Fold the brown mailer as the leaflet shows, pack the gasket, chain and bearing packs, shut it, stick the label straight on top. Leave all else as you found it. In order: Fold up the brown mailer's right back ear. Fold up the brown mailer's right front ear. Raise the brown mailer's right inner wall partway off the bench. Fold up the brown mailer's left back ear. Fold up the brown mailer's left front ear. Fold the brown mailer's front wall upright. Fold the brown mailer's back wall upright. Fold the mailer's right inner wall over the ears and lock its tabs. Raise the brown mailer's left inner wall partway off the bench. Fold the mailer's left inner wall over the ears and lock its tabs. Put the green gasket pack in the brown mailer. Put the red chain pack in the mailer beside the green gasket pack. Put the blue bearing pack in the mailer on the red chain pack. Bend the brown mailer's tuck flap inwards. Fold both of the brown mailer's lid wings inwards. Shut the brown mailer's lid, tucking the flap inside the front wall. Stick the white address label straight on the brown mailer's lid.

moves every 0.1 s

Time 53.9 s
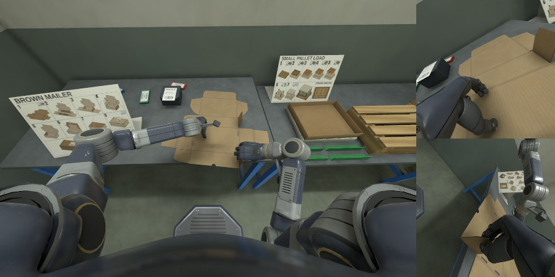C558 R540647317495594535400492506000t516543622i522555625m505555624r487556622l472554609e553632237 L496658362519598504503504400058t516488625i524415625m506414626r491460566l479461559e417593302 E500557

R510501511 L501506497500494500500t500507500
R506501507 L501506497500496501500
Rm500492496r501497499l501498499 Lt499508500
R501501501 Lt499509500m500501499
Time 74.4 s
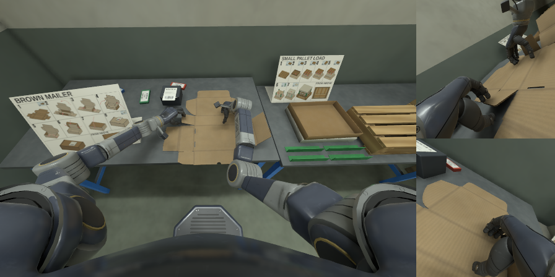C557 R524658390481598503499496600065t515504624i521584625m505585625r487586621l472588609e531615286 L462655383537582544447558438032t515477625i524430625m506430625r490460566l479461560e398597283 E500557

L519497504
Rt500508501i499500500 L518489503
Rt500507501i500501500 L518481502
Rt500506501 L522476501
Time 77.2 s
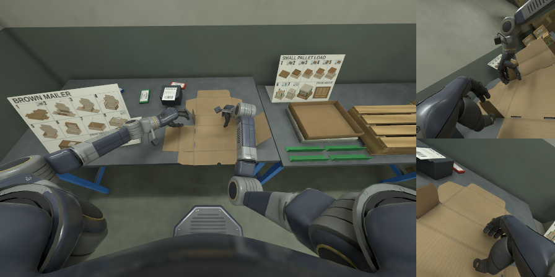C558 R524652374482598504499496600061t515509625i521585625m504585625r487586621l472588609e532623271 L470638361551577538438563454032t516477625i524430625m506430625r490460566l479461560e386587272 E500557

R502501481 L498503488
L501502499500500500500
hold
hold
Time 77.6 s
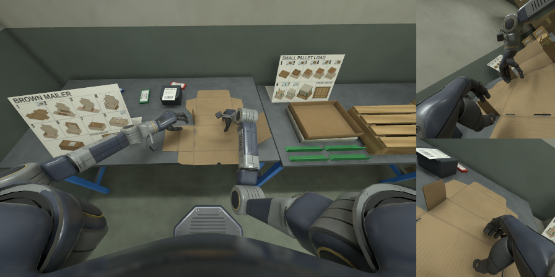C558 R524653369481598503498496600062t515508625i521585625m504585626r487586621l472588609e533625267 L469639358551577538438564454032t516477625i524430625m506430625r490460566l479461560e385589269 E500557

hold
R502499487 L499500489
R502499475 L496502481
R502500462 L494504472501500499500
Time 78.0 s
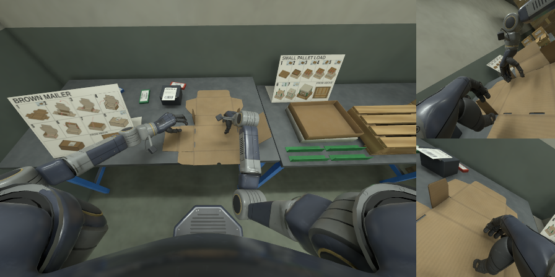C558 R525652364481598503498496600062t515508625i521585625m504585626r487586621l472588609e535627262 L468640354551577538438564454032t516477625i524430625m506430625r490460566l479461560e384589266 E500557

R502500453 L493506465
R502502449 L492507463501501499500
R502505451499499500500 L491507463501501499500
R501513468 L492507464501500499500
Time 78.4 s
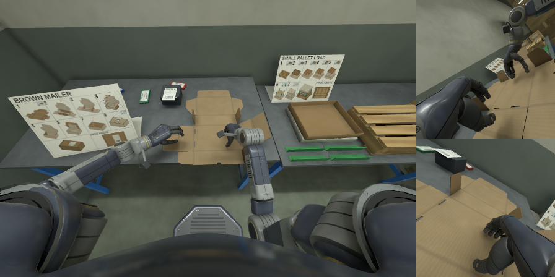C558 R525653344481598504498496600062t515508625i521585625m504585626r487586621l472588609e548632244 L464642339553575540439566455032t516477625i524430625m506430625r490460566l479461560e382591250 E500557

R501521487 L493510466500500499500
R500521497 L497519474
R500516499 L501526484
R501518498m500501500 L502519493500501500500
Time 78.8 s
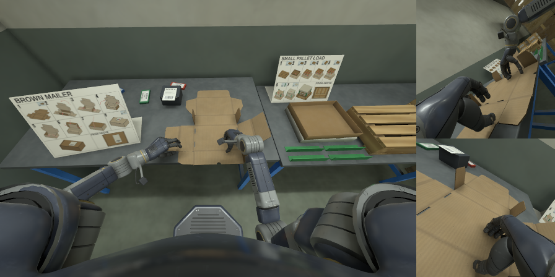C557 R525658342481598504498496600063t515507624i521585625m504585625r487586621l472588609e552632241 L462650329553574540440567456032t516477625i524430625m506430625r490460566l479461560e384595240 E500557

hold
L501501502500500500500
Rt501502501
R501517498m501501501 L501500501
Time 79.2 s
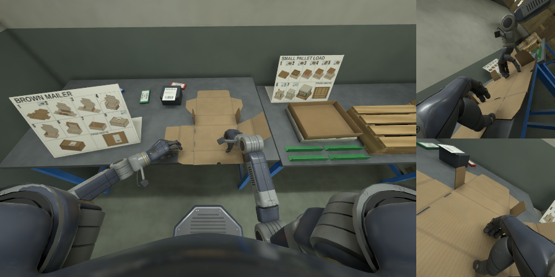C557 R525658342481598503498497600063t515507624i521585625m504585625r487586621l472588609e551632242 L463652328554574540440567456032t516477625i524430625m506430625r490460566l479461560e385597240 E500557

L501501501
L499507501
L499513501
L502510500
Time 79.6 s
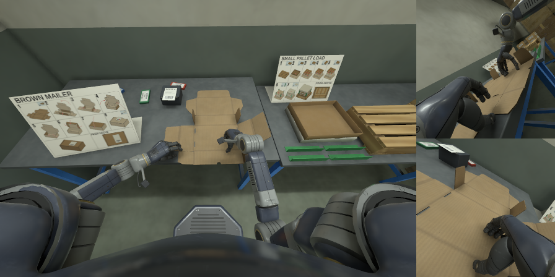C557 R525658342481598502498497600063t515507624i521585625m504585625r487586621l472588609e551632242 L462655328554574540440567456031t515475625i524430625m506430625r490460566l479461560e385598240 E500557

Rt500503500m500502501 L505503500
L508501501t500502500
Rm500502502 L510501500
Rt501503501 L511501500
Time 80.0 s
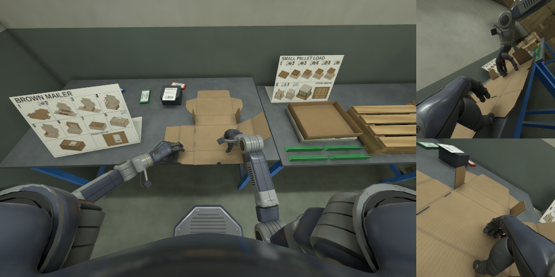C557 R526658342481598503498497600063t515507624i521585625m504585625r487586621l472588609e552632242 L465655328553574541440567456031t513476624i524430625m506430625r490460566l479461560e386599241 E500557

Rt501504501 L512500500499500501500t501502500
L513495500497500503500t503501500
L513489501494500506500t506499500
L514483502492501509500t509496500
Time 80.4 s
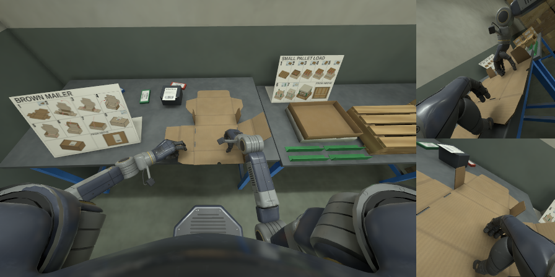C557 R526658342481598503498496600063t515507624i521585625m504585625r487586621l472588609e552632242 L468653328548579537436561453038t508483624i524430625m506430625r490460566l479461560e384595244 E500557

L516480502491501511500t511493500
Rt501505501m500503501 L520480503490500511500t512491500
L523481503490500511500t514489500
L526483503490500512500t515487500
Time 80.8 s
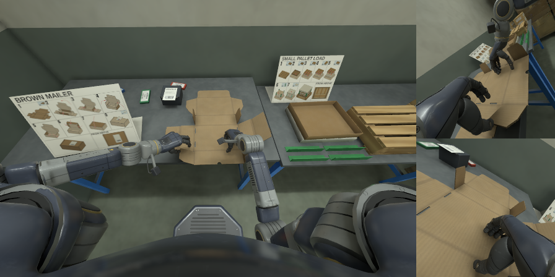C557 R526658342481598503498497600063t514508625i521585625m504585625r487586621l472588609e552632242 L473644329529593524425538445039t508484624i524430625m506430625r490460566l479461560e379575266 E500557

Rt502505501m501503501 L525486503491500510500t516486499
L506491501498500500500t517484499
L483500498505500490500t517484498
L471513497508500486500t512490498
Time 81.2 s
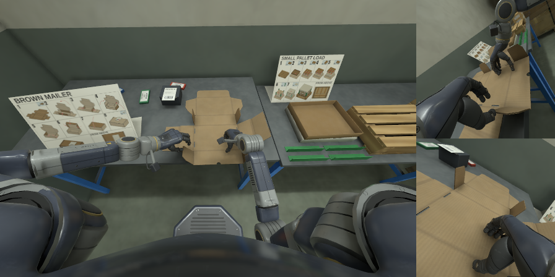C557 R525658342481598502498497600062t516507625i521585625m505585625r487586621l472588609e551632242 L471642329531592524426539446024t523469623i524430625m506430625r490460566l479461560e378566271 E500557

L471524497509500486500
Rt501505500 L479532498509499487500t502501500
L489533499507500490500t500503501
L497522500503500495500t499505501
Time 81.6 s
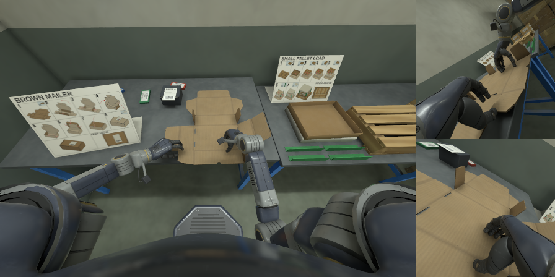C557 R526658342481598503498497600062t515508625i521585625m504586625r487586621l472588609e552632242 L463654329546582535434557451026t524471624i524430625m506430625r490460566l479461560e381590247 E500557

Rm500503502 Lt498504501
Lt496504501
Rt501505500 Lt495503501
Rm499503501 Lt494503500
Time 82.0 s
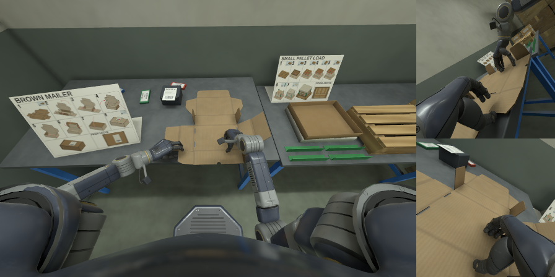C557 R525658342481598503498496600062t515508624i521585625m504585625r487586621l472588609e552632242 L463655328546582534434558451030t520475625i524430625m506430625r490460566l479461560e382592246 E500557

hold
L501501502t497501500
hold
R501518499500500500500 L500501502
hold
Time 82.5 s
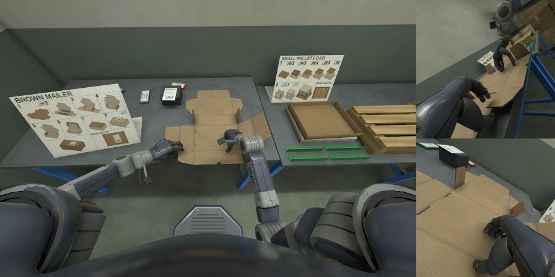C557 R525658342481598503498496600063t515508624i521585625m504585625r487586621l472588609e552632242 L463655329546582534434557451032t515477625i524430625m506430625r490460566l479461560e382592246 E500557

hold
hold
Rt502506501 L510501500
L518501498
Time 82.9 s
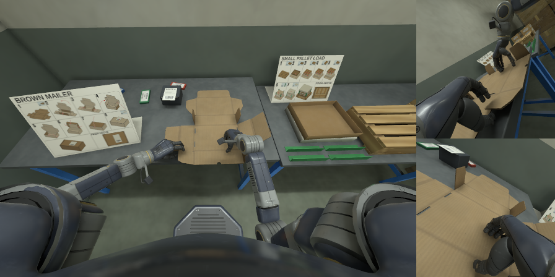C557 R525658342481598503498496600063t515508624i521585625m504586625r487586621l472588609e552632242 L466655328546582534434557451032t515477625i524430625m506430625r490460566l479461560e382593247 E500557

L520494498
L518486500
L519479501
L524476502
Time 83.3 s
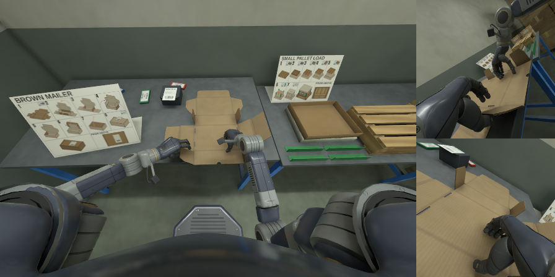C557 R525658342481598503498496600062t515508624i521585625m504586625r487586621l472588609e552632242 L473650328546582534434557451032t515477625i524430625m506430625r490460566l479461560e382592249 E500557

Rm500503502 L534479502
L543485502
L545498503
Rm500504501 L541511503t501498499
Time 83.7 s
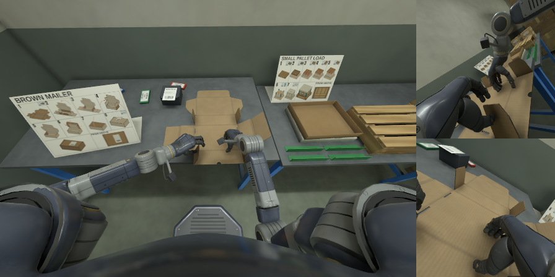C557 R525658342481598504498496600062t515508624i521585625m504585626r487586621l472588609e552632242 L490644328546582534434557451033t514478625i524430625m506430625r490460566l479461560e386596259 E500557

L531519502
Rm500504501 L521524501
R500518499t502507501 L511523501t501499500
L504516501
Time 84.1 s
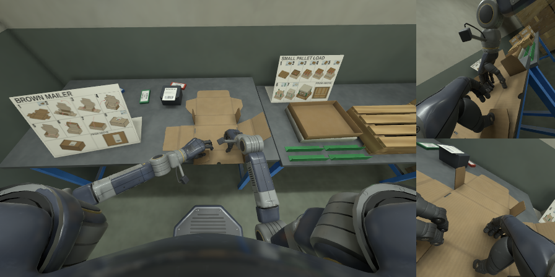C557 R525658342481598503498496600062t515508625i521585625m504586626r487586621l472588609e552632242 L499653328546582534434557451030t515475624i524430625m506430625r490460566l479461560e394607260 E500557

L498498502t501500500
R500518499t502506500 L494482502t501502501
L485474502t501502501
R500515499 L477476500500501501500t500502501
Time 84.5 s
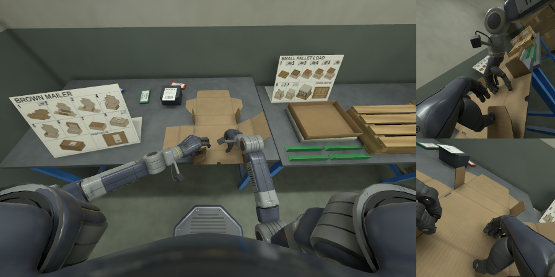C557 R525658342481598503498496600062t515508624i521585625m504586625r487586621l472588609e552632242 L494645328545582534434557451031t516476624i524430625m506430625r490460566l479461560e390602261 E500557

R500502499m500504501 L480486498497505505500
R500488503 L486495498494510509500
R500484517t500499500m500501500 L490498498493512511500
R500488528t499496500m500498499 L490499496494511512500t499499500i500501500m500501500
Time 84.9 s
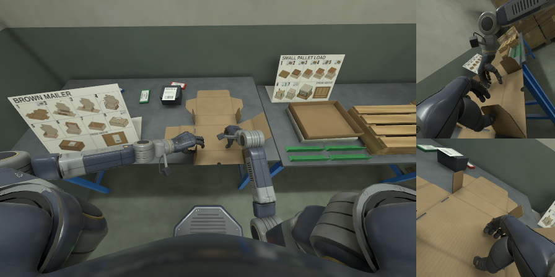C558 R525653345481598503498497600060t516512625i521585625m504589626r487586621l472588609e548632244 L488643326538590521420543458032t516477625i524430625m506430625r490460566l479461560e383578274 E500557

R500494533t498495500m500497499 L493501494499510513500
R501499533 L496502493504510513500t500498500
R501508524 L497504492507510513500i500501500m500501500
R500516514m500499500e492497508 L497505492508510513500t500498500i501500500
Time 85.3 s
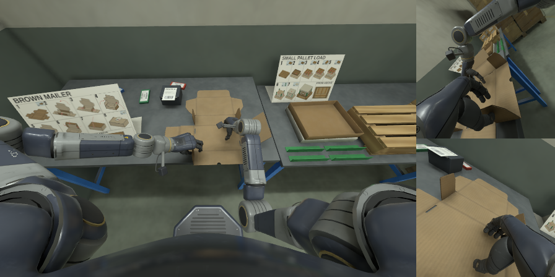C558 R525654357481598502498497600062t515509625i521585625m504586625r487586621l472588609e540630256 L485644323524595521409530471029t515475625i524431625m506431625r490460566l479461560e387561285 E500557

R500516506 L498505492508509513500i500502500m500501500
R500513501 L498505492508509513500t500498500i499500500
R501513498 L498505492508510513500i500502500m500502500
R501517498 L498505494508509512500e520478520
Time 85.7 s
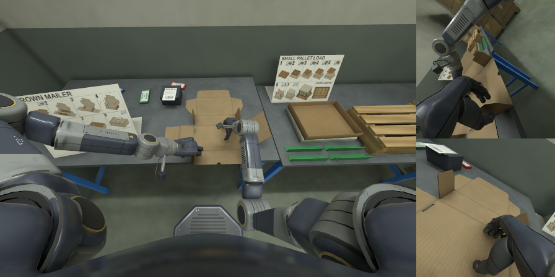C557 R525658360481598503498496600063t515507624i521585625m504586625r487586621l472588609e538630258 L483647321508594532401512489025t515473625i524432625m506433625r490460566l479461560e393553294 E500557

R501518498 L499504497505505508500m500501500e514487513
Rt500502500 Le504496504
Rt500503500
Rt500504500
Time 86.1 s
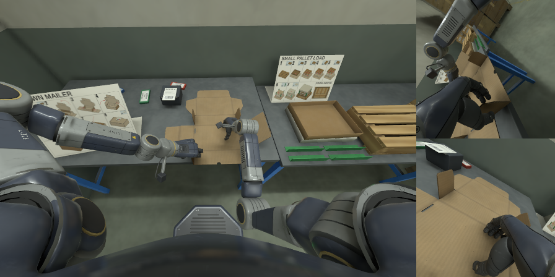C557 R525658361481598503498497600064t515505624i521585625m504584624r487586621l472588609e538629259 L482647321504594535401507492025t515473625i524433625m506433625r490460566l479461560e396549298 E500557

Rt500505501m499502501
hold
Rt501506501
Rt501506501 L501500500
Rt501507501m499502501
hold
Rt501507501m499502502
Rt501508501 L501500501
Lt500496499i499501500m500501500
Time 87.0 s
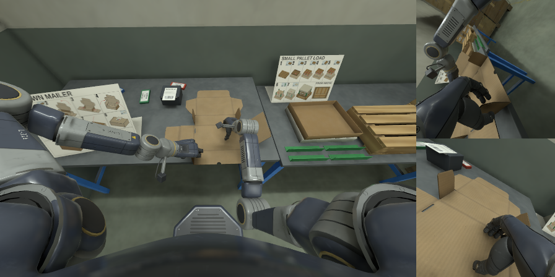C557 R525658361481598503498496600064t515506624i521585625m504585625r487586621l472588609e538629259 L482647321504594535401507492024t515473625i524433625m506433625r490460566l479461560e396549298 E500557

Rm500503501 Lt500491498i499504499m500504499r500500498l500500499
R502518497t501509500 Lt500499500i500501500m500501500r500500499l501500500
Lt500496499i500502500m500503499l500500499
Rt501509500m499503501 Lt500501501m500502501r500500501l500500501
Lt500498500m500502500l500501500
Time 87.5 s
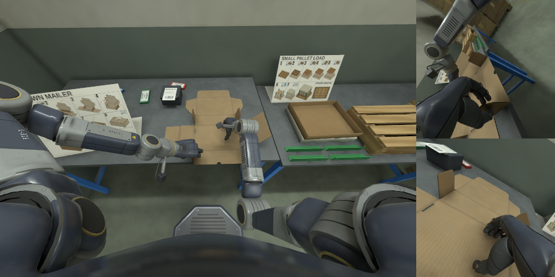C557 R525658361481598503498496600063t515507624i521585625m504586625r487586621l472588609e538629259 L483647321504594535401507492015t515467624i523436625m506437625r490460565l479461559e396549298 E500557

Lt501491498i500505499m500505499r500500498l500500498
Rt501510500 Lt500499500i500501500m500501500r499500500l501500500
L500500501t500496499i500502500m500503499r500500499l500500499
Lt500491497i499504499m500505498r500499498l500499498
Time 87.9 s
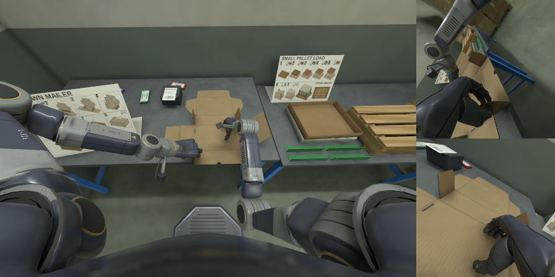C557 R525658361481598503498496600063t515507624i521585625m504586625r487586621l472588609e538629259 L482647321504594535401507492009t516464623i523439625m506440625r490460565l479461559e396549298 E500557

Lt501485495i499507498m500508497r500500497l501500497
Rt501510501 L501501501i499506498r500500497l501499497
Li500504499m499507498r500500497
Rt501511501 Li500504499m499507497r500500497l500500498
Lt501490496m499507497r500499497l500500498
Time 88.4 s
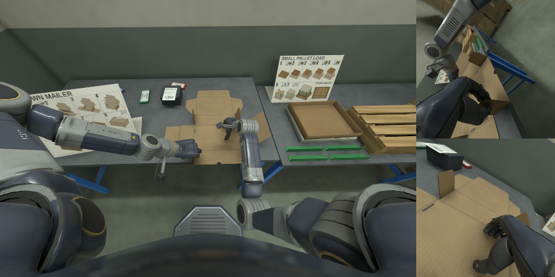C557 R525658361481598503498497600063t515507625i521585625m504586625r487586621l472588609e538629259 L482647321504594535401507492000t515458622i523444624m506443624r490460560l479460555e396549298 E500557

L500501501i499504499m500507497l500499498
Lt502489496r500499497l500499498
Rt501511500 Lm500508497l500499498
L500498507497500500500
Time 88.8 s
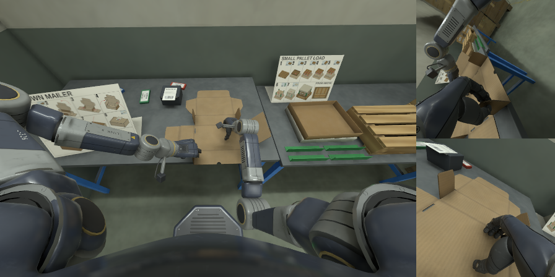C557 R525658361481598503498497600063t515507625i521585625m504586625r487586621l472588609e538629259 L482647321504594535401507492000t515457622i523444624m506444624r490459557l478459552e396549298 E500557

Rm499502501 L500492517493500500500i500505499r500499499l500499499
L500490526491500500500
Rt501511499m499501501 L500492531490500500500
L500497533490499500500t501487495m499509496r499499499
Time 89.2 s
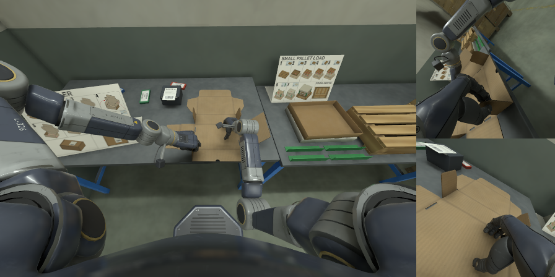C557 R525658361481598503498496600061t518511625i521585625m503589626r487586621l472588609e538629259 L482644328505597523401507492000t516458623i523445624m507443625r490458556l478458551e403539302 E500557

Rt498507499m499497500 L501501532490499500500
Rt496504500 L501506531490500500500
Rt494501500m501491500 L499513531491499500500m499511495
Rt493496501m501490501 L498518529493499500500e511520512
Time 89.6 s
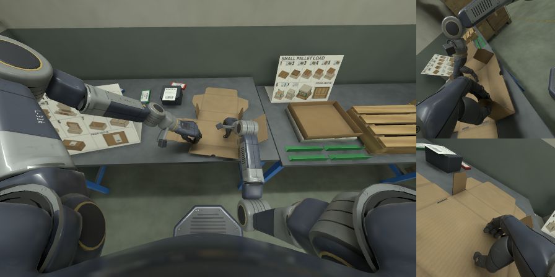C557 R525658361481598505498494600054t520520623i521585625m502592625r487586621l472588609e538630258 L482644338505599508401506492000t516458622i523446624m507441626r490457556l478458551e414537308 E500557

Rt491490502m502490501 L500521522494499500500m499514493e506526510
Rt490486502m502490501 L498519517497498501500i498505498m499512495e504521507
Rt491482501 Le500514503
Rt491478501m501493500 L498510509
